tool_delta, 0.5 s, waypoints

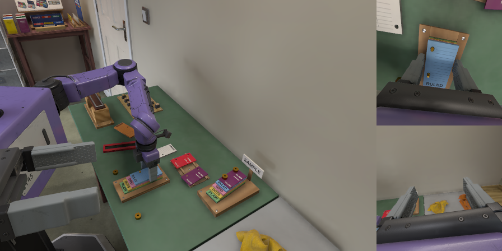R -112 219 198, 94 7 34, 35 -20 -91, 94. L -117 660 616, 0 100 0, 53 0 -85, 59. Base. Camera 708, 2 59 81, 100 -4 0

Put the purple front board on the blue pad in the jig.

R500500500 L502501490500500500511 B500500500
